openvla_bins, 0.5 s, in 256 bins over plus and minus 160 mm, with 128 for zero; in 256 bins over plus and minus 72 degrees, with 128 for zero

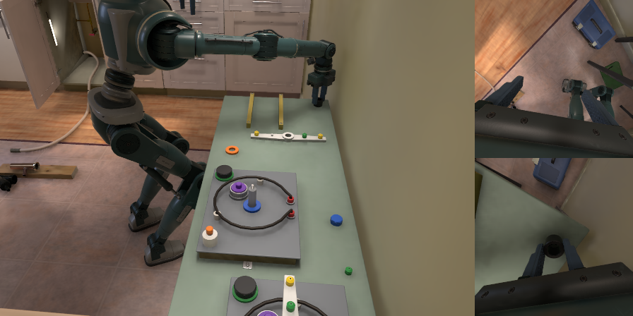R 330 -238 1535, 1 81 59, 80 -36 48, 35. L -238 -712 1805, 0 81 59, 50 51 -70, 110. Base. Camera 741, 0 -81 -59

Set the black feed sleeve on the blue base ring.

122 121 117 128 127 127 66 128 128 128 128 128 128 255 128 128 128
